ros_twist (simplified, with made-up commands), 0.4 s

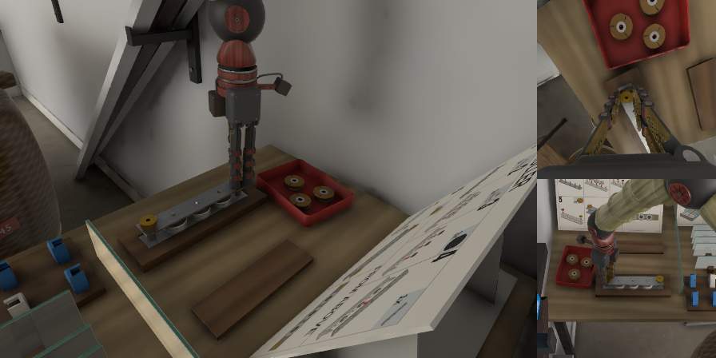R 528 271 67, 0 0 -100, 73 -68 0, 25. Camera 790 -201 418, -32 76 -56, 91 42 5

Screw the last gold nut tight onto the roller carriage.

twist: {linear: {x: 0.000, y: -0.002, z: 0.000}, angular: {x: 0.01, y: 0.00, z: 0.01}}
gripper: {position: 0.036}
